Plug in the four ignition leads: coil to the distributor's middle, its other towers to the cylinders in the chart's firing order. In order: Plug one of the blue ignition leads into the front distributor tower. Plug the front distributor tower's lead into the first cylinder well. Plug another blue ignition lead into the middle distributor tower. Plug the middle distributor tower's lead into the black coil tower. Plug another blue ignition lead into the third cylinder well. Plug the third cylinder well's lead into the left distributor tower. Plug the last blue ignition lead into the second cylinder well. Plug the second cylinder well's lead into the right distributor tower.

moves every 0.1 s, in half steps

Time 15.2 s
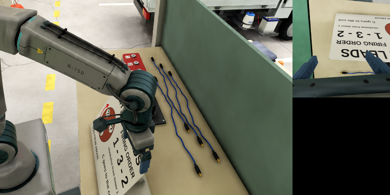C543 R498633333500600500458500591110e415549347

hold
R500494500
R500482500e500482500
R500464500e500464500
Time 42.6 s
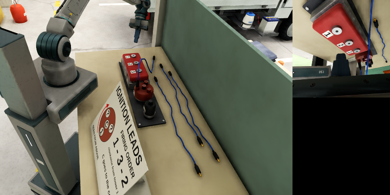C543 R491662544485579441597500476000e431584536

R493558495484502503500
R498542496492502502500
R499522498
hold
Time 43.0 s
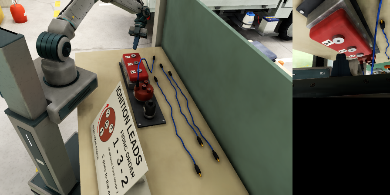C543 R489673543482572433597500474000e433593539

hold
hold
R507470514504498500500
R518448531514498497540
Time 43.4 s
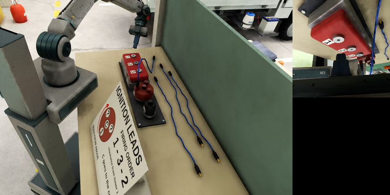C543 R490670545483574435597500475002e433592538

R541474542539496490540
R562524545564496484535e511448472
R575564548576494483500
R578578551581492483500
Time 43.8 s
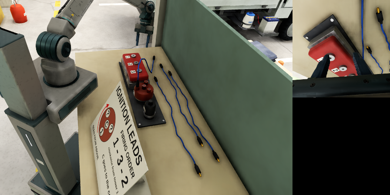C543 R502676554493596472598501478052e436582533

R573572558582484486500
R567554563582478486500
R559534562581478489500
R555524553581480492500
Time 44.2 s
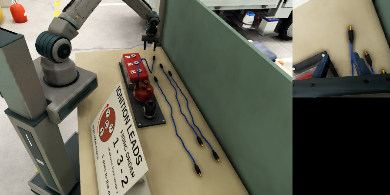C543 R516686567501596527600501493052e451575521

R550524542581484496500
R544532534574486497500
R531546527559490498500
R520552519542494499500
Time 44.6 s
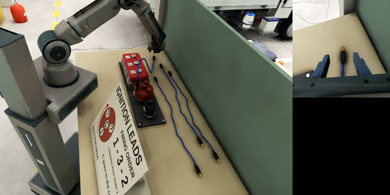C543 R524693573498574567600500502052e478581499

R507538510525496501500
hold
hold
R498500501500500500500
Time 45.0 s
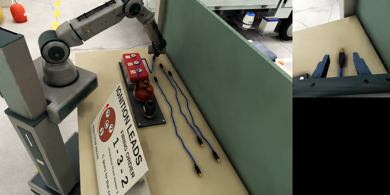C543 R524696574497569572600500504052e484588494

R500502500
hold
hold
R497500499
R496502500
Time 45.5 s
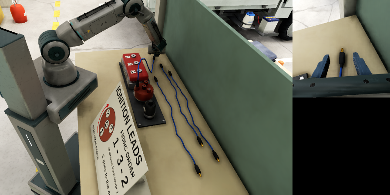C543 R524697574497569572600500504052e484588494

hold
hold
hold
R500520513500488500479
R499540525500478500500
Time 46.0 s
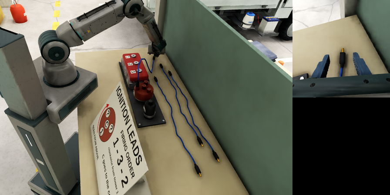C543 R524698575495569572600500506052e484590495

R499552525500480500500
R500544513500490500500
R499530503500496500500
R500522500
